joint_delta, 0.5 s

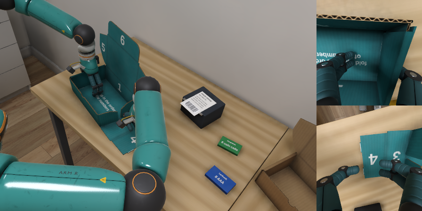R joints 86 63 -62 100 88 -82 -32, 513 -175 47, 1 14 -99, 4 99 14, 40, tips 0 -29 129, 12 28 130, -12 28 130. L joints 102 57 -86 96 -89 74 150, 519 151 18, 1 -1 -100, 3 100 -1, 71, tips 0 45 145, 12 -42 146, -12 -43 146. Torso joints 419. Base. Camera 168 -622 768, 48 51 -71, 78 -62 8

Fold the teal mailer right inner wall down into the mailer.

R500499500498500500498501t500500500i500500500m500500500 L493492494492492494502502t500500501i500497502m500498502 B500500500
